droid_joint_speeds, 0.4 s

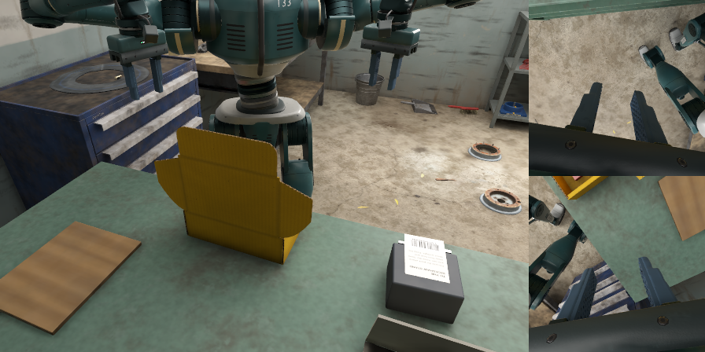R joints 116 69 -95 128 109 -100 15, 331 -270 313, 0 0 -100, 70 -71 0, 51. L joints 132 69 -112 129 112 -95 13, 326 268 313, 0 0 -100, -70 -71 0, 35. Torso joints 454. Base. Camera 1129 -71 592, -84 7 -55, 8 100 0

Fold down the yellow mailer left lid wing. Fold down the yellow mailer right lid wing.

[0.00, 0.01, 0.00, 0.00, 0.00, 0.00, -0.01, 0.54, 0.00, -0.01, 0.00, 0.00, 0.00, 0.00, 0.01, 0.68, 0.000, 0.012, 0.123, -0.371]
